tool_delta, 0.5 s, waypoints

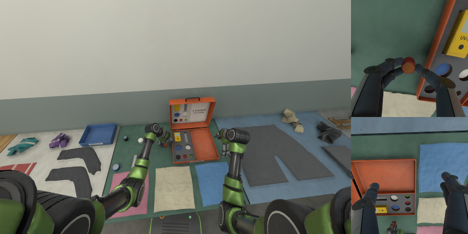R 298 717 383, 0 100 0, 17 0 -99, 126, tips 0 -75 146, 12 74 147, -12 74 147. L -79 833 456, 0 100 0, 98 0 21, 21, tips 0 19 145, 12 -20 147, -12 -19 147. Base. Camera 900, 0 74 67, 100 0 0

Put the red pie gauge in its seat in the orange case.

R500500500500500500500 L411609490499500500485t500490496i500510497m500508497 B500500500
